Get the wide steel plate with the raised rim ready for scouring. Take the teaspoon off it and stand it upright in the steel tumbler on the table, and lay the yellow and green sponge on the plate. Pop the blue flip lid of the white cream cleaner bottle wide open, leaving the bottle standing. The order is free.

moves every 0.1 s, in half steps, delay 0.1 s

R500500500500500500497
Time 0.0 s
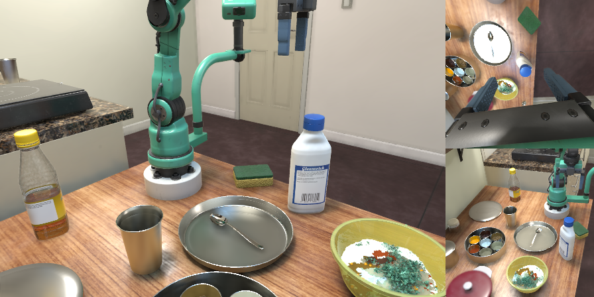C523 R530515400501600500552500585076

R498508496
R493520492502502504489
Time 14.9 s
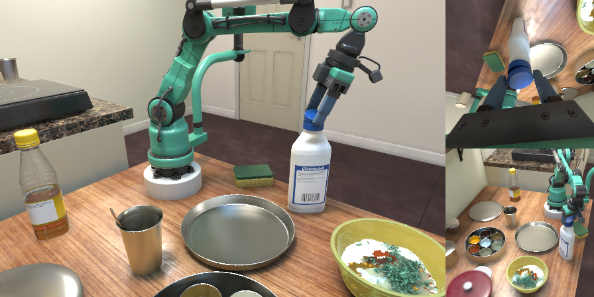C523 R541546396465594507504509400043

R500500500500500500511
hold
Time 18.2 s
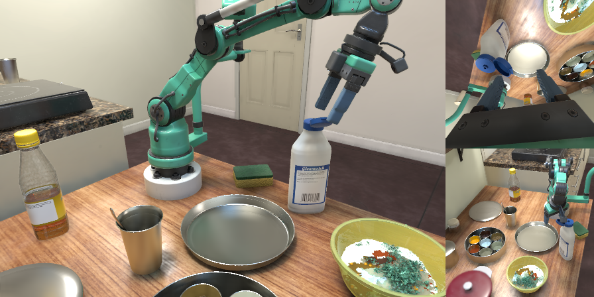C523 R540537380466594507504509401054

R448486555502498492510
R440498566504498491500
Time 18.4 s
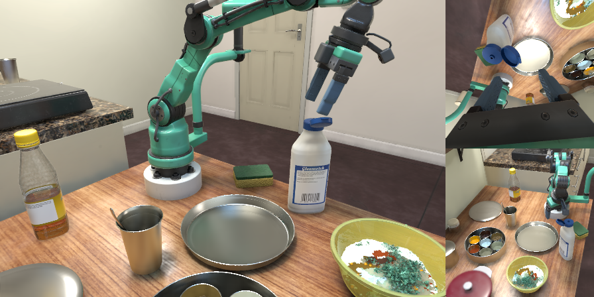C523 R535535386469595508505510401064

R439510572504498491503
R448530571504500491500
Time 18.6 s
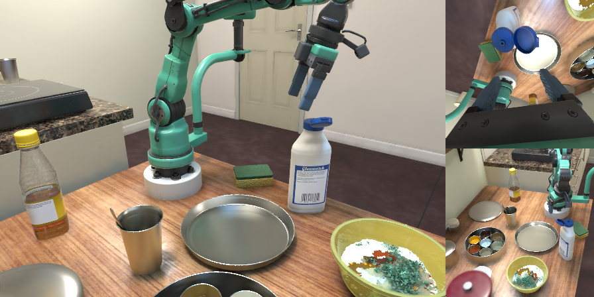C523 R530536391472595509506511401067

R459554568503500489500
R472572563503498489500
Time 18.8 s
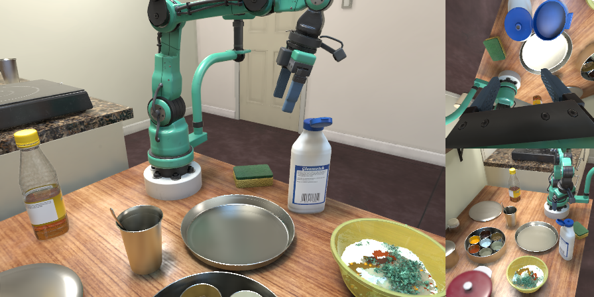C523 R524542400476597510506512401067

R480580561506498490504
R480584561506498490500
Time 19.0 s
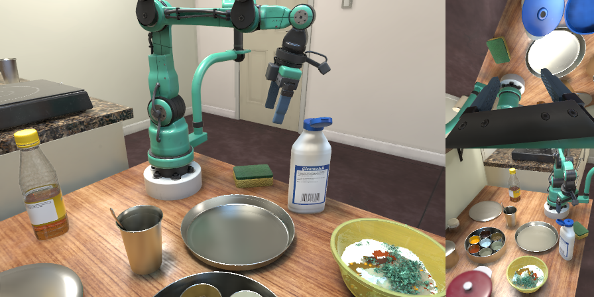C523 R522550407480597511508513401071

R480586561504498491500
R483588561503498489500
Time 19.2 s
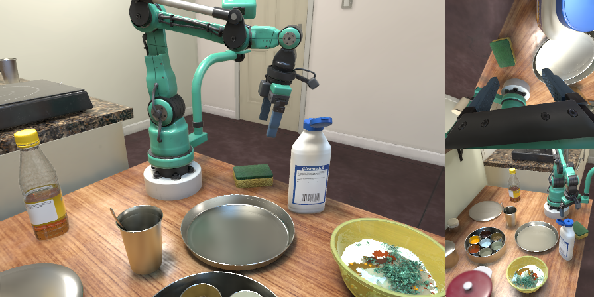C523 R520557411482598513509514401071

R483588561505500488504
R484584559506500490500
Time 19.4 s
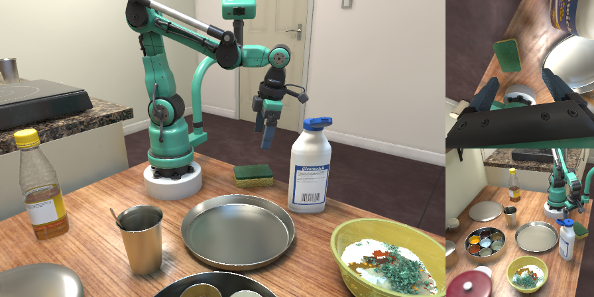C523 R518569420487598514510516402075

R484578554504498491500
R486560542502498492500
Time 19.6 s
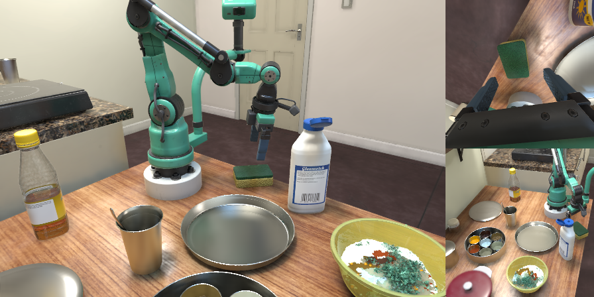C523 R516577425490598516511517402075

R490540528
R497520515501500497500
